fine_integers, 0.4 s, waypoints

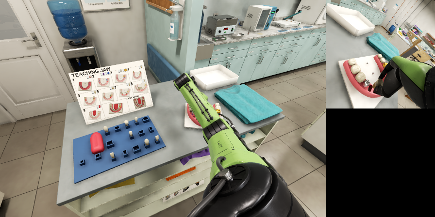R 448 -612 103, -7 3 -100, -33 -94 0, 11, tips 15 28 124, 16 64 126, 6 44 69, -10 41 61. Base. Head -42 42. Camera 112 -57 662, 55 -50 -67, -67 -74 0
44849,-61208,10302,-30806,5285,1184,1101,1532,2793,12420,1568,6356,12575,604,4432,6862,-1007,4099,6064,0,0,0,-7317,7324

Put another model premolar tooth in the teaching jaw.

44868,-61265,9131,-30801,5274,1133,0,1526,3315,12310,1532,5840,12450,593,4414,6889,-1006,4106,6064,-2,0,4,-7317,7324
